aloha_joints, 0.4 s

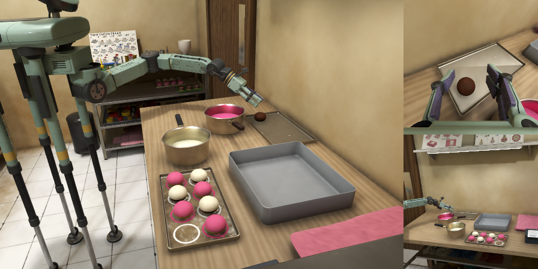R joints -56 99 93 86 -90 -32 161, 970 39 103, 76 -34 -56, -34 -93 11, 67. Torso joints 595. Base. Camera 779 -1249 556, -5 90 -43, 100 3 -5
[-0.973, 1.730, 1.621, 1.509, -1.571, -0.560, 2.807, 0.56, 0.595, 0.000, 0.000, 0.000]

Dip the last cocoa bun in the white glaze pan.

[-0.974, 1.710, 1.629, 1.495, -1.563, -0.549, 2.826, 0.56, 0.595, 0.000, 0.000, 0.000]
